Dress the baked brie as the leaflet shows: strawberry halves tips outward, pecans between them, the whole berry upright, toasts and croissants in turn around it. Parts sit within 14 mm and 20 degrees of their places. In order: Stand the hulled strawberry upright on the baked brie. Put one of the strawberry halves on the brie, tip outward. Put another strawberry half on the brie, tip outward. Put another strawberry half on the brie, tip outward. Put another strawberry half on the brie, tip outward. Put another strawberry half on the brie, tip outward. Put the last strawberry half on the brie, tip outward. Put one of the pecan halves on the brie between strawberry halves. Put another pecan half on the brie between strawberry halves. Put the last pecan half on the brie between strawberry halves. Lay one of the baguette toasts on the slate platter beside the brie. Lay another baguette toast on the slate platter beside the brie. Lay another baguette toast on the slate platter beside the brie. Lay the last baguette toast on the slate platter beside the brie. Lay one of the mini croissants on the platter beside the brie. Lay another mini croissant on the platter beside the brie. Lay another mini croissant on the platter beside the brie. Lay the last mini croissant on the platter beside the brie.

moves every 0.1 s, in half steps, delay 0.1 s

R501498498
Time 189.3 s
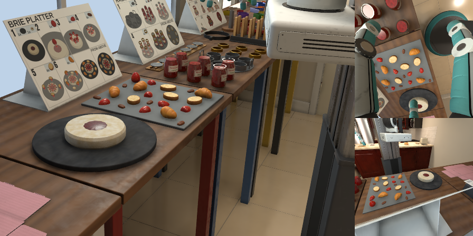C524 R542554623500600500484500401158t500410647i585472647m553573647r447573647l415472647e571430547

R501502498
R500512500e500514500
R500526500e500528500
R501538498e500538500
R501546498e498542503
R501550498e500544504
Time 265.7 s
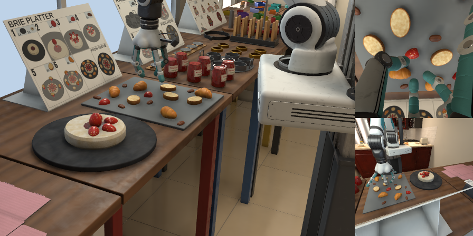C524 R479613603500600500401500488034t500475647i611464631m515520646r485520647l387463629e538482554

R501560498
R501554498
R503542499
R503528499
R503516499
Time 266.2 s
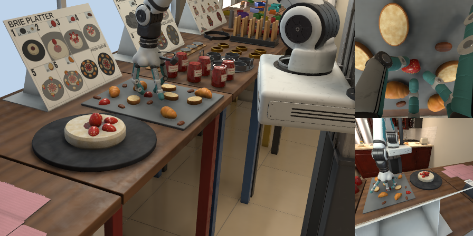C524 R479628602500600500401500487034t500475647i611464631m515520646r485520647l387463629e532489559

hold
Rt500502500i502499498m499499500r501499500
Rt500505500m497496500r503496500
hold
Rt500505500m497496500r503496500
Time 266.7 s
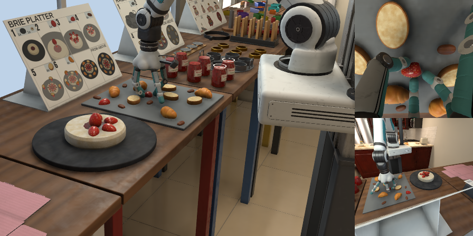C524 R479630603500600500401500487029t500478647i611464631m513518646r487519647l387463629e531490560

Rt500505500m497496500r503496500
Rt500500499m501500500r503496500
Rt500502499i501500499m499499499r501498499l501501501
Ri499500500l503501503
Rt500503499i499500501r500500499l504502504
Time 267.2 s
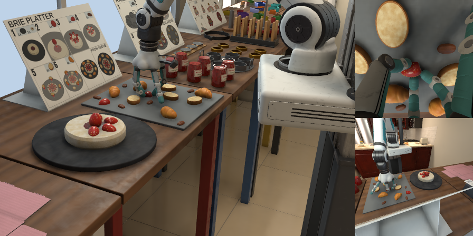C524 R479629603500600500401500487024t500480647i611464631m512516646r489515647l388463630e531490560

Rt500502499l504501504
Ri501500499l502501502
hold
hold
R502480497498496499500i498501501m500498499l499500499
R500456493498490499500
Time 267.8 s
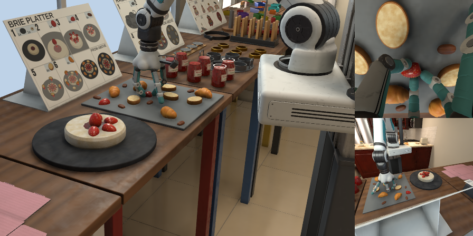C524 R479630603500600500401500487024t500480646i609465632m512517646r488516646l391465633e531490560

R491434477498478499500i498501502r500498499
R480428454498468496500m500499500l499499499
R467438429498464496500
R460458415498462496500
R455474407496462495500
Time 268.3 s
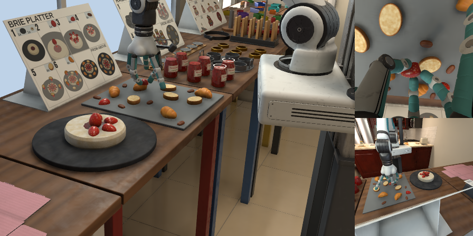C524 R475615593502600499406502466024t500480646i607465634m512516646r488516646l392465634e535483551

R455482404495462497500
R455486404495462497500
R456486405495464497500
R455488404494464498500
R454488404494462498500
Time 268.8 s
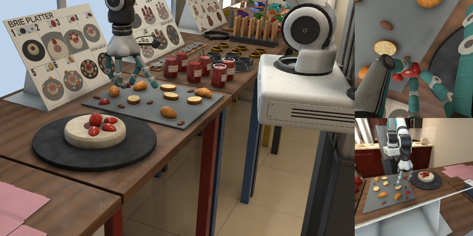C524 R462610568507600498424504435024t500480646i607466635m512516646r488516646l391464633e530482540

R454488404494462498500
R456488405494464498500
R455488407494464498500
R455488407494462498500
R457492408492462497500
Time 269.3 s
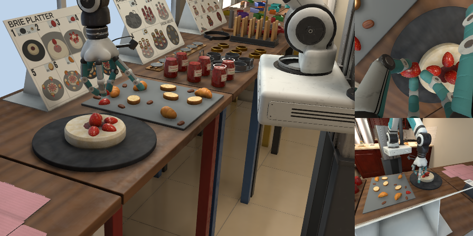C524 R450607542510599496450501413024t500480646i607466635m512516646r488516646l391464633e524484529

R461496416491464499500
R470504436491464499500
R479508458493466500500
R491506480496478500500
hold
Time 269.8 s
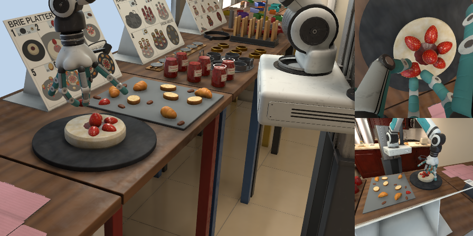C524 R440607522514599494483496402024t500480646i607466635m512516646r488516646l391464633e517490522

R502498501
hold
hold
hold
R502498504
hold
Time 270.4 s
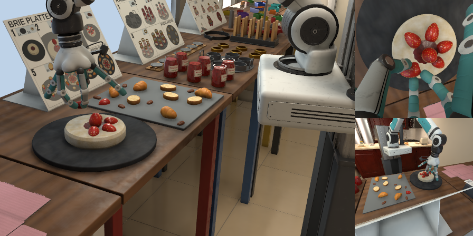C524 R440608521514599493486495401024t500480646i607466635m512516646r488516646l391464633e517490521

hold
hold
R502518504
R502538504
R502544504
R503534502m500501500r502498499
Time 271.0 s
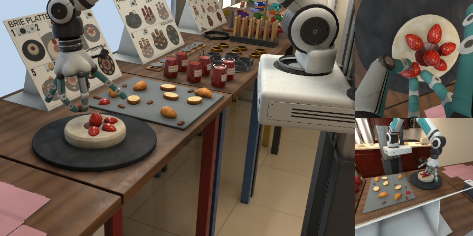C524 R440612521514599493486495401024t500480646i607466635m512516646r488516646l391464633e515492522

R503522502499500502500
R504514500r501499499
Rt500501500m500499500r500499500
R502500501t500499500r499500500
Rm501500500r499500500
